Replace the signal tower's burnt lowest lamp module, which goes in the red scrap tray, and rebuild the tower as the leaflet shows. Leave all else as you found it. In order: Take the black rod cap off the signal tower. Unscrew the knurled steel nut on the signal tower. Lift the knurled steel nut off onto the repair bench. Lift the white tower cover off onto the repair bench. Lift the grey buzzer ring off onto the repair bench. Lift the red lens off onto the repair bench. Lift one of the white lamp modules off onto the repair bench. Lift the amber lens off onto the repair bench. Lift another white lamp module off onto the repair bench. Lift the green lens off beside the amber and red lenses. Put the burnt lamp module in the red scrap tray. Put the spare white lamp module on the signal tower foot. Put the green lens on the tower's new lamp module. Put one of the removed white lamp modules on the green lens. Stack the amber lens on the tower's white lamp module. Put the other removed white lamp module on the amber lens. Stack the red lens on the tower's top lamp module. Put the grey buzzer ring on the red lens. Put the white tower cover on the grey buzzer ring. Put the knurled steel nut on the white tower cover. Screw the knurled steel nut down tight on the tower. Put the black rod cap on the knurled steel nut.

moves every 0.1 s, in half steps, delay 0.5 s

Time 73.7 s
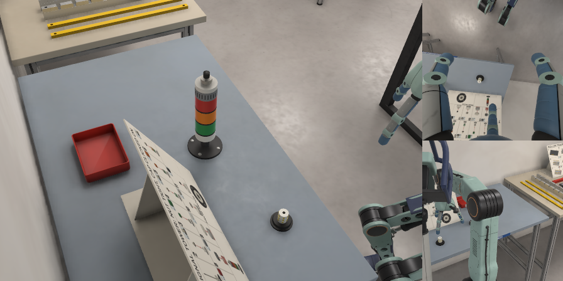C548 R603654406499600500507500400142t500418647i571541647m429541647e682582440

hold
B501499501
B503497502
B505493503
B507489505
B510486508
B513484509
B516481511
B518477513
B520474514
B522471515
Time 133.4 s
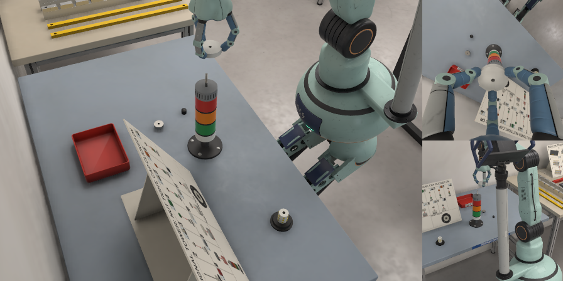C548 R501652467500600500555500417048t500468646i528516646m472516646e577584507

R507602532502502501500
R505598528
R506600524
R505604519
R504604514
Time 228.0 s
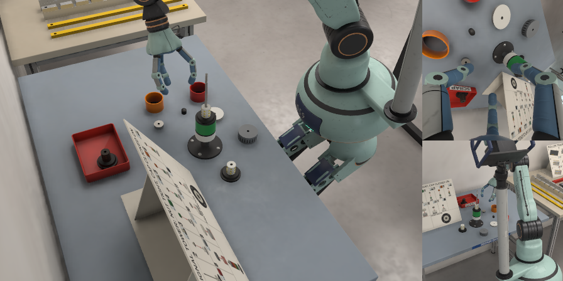C548 R475695482525589462549455426076t500454647i539523646m461523646e539602508

R475540524503500503500
R491528508
R499514502
hold
hold
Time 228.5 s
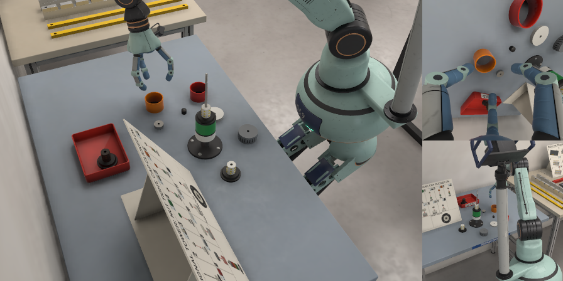C548 R458707499519594472551466421076t500454647i539523646m461523646e527614513

hold
R500518500
R500538500
R501546498
R500544500
R500534500
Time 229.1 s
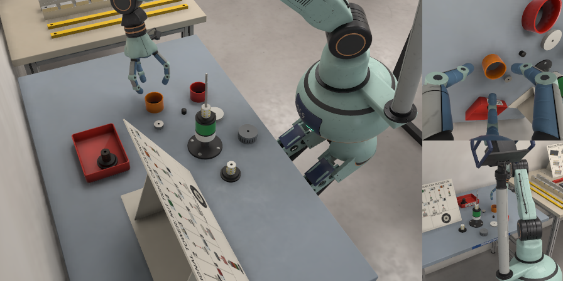C548 R456712501518594473552467421076t500454647i539523646m461523646e524618514

R500522500
hold
hold
R500500500
hold
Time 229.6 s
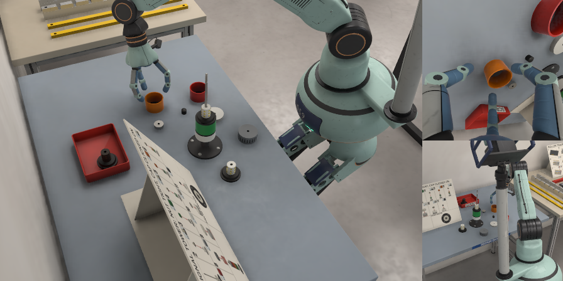C548 R456721501519594473552467421076t500454647i539523646m461523646e521622514

Ri492496500m508496500
Ri496498502m504498502
Ri490494499m510494499
Ri490494498m511494498
Ri489494498
Ri489496497m511496497
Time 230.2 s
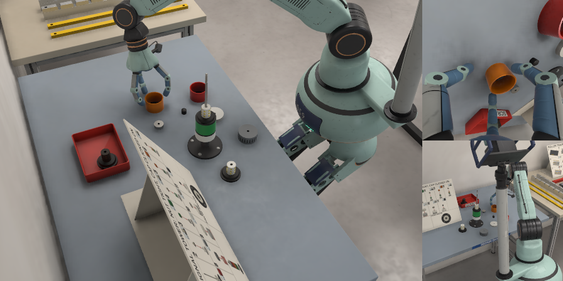C548 R456724501518594473552467421075t500454647i539523646m461522646e520623514

Ri488497497m512497497
hold
Ri489499498m512499498
hold
hold
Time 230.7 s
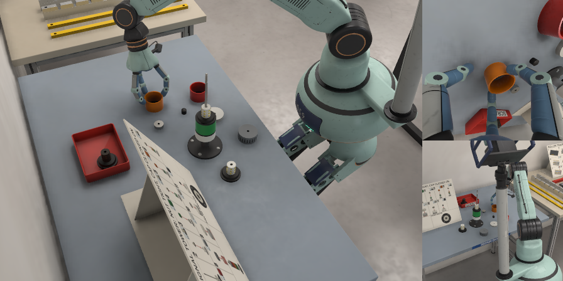C548 R456724501518594473552467421065t500454647i533517647m467517647e520623514

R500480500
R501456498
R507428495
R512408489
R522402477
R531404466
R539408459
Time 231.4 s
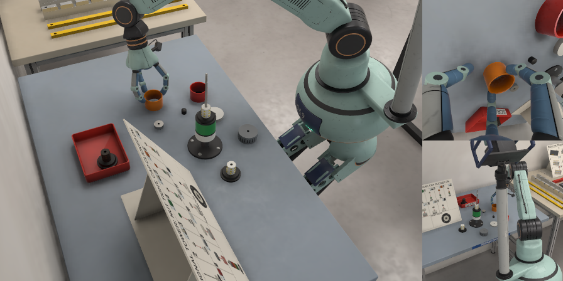C548 R456721501518595473552467421064t500454647i533516647m467516647e521622514

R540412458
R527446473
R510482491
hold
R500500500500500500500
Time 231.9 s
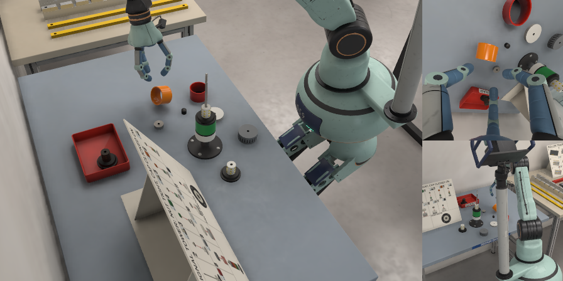C548 R462696495518595473552468421051t500454647i523515645m478515645e531610512

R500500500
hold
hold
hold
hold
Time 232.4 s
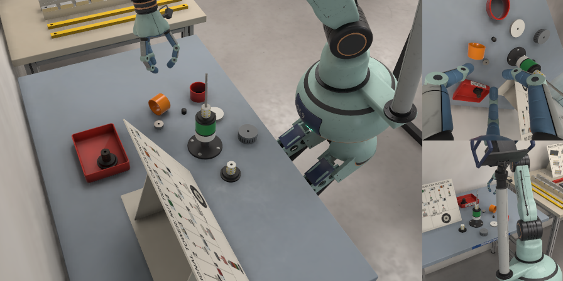C548 R467687491518595473552468421050t500454647i522515645m478515645e538603509

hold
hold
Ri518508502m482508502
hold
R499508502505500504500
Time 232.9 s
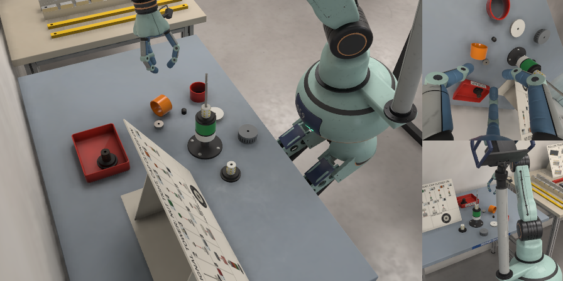C548 R467687491518595473552468421050t500454647i522515645m478515645e538603509

R496520505512500507500i506503500
R495534509521500512500
R494544511527500517500
R494550511530500520500
R492552509529500519500
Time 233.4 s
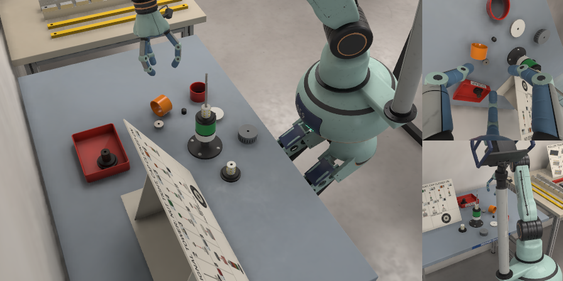C548 R467687491517595474552468421071t500454647i536521647m464521647e538603509

R492556509518500513500
R492554509
R495542506
R499526502
R502512501
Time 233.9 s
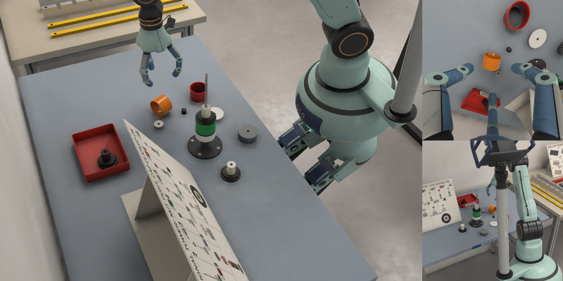C548 R465698494504600495554493416076t500454647i540523647m461523647e541602506

R502504501
R500500500
hold
hold
hold
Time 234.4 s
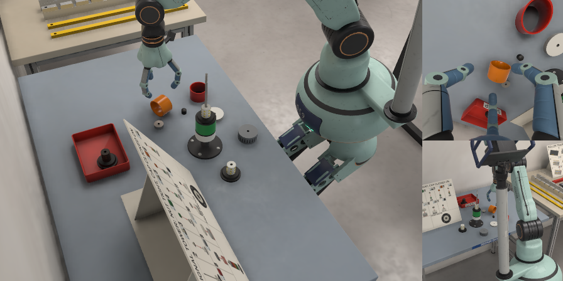C548 R463709495501600500555499416076t500454647i540523647m461523647e538604504

R500500500502508501500t500501500
R503500500502516501500
R506498499500524500500
R506498499498530499500
R506498499500534500500
R506498499500536500500
R506498499500536500500
